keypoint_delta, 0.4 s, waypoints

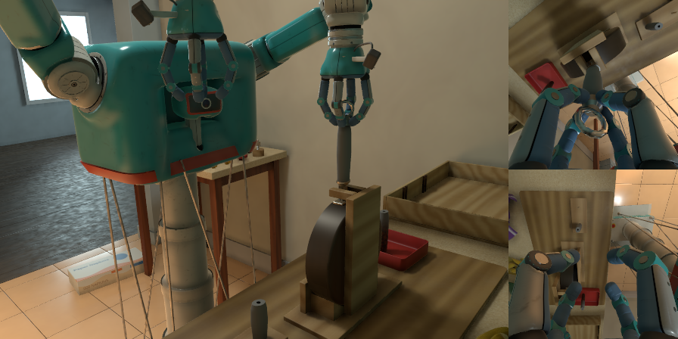R -82 50 628, -1 100 0, -3 0 100, 45, tips 0 -29 123, 29 0 123, 0 29 123, -29 0 123. L 158 120 750, 0 100 0, -48 0 -88, 15, tips 0 13 122, 15 0 121, 0 -15 122, -14 0 122. Base. Camera 500, -1 26 96, 100 4 0

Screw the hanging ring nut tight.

R500500500499500505500500496t500500500i500500500m500500500r500500500 L500499500497500527503500474t500488494i484500491m500517491r517500491 B500500500
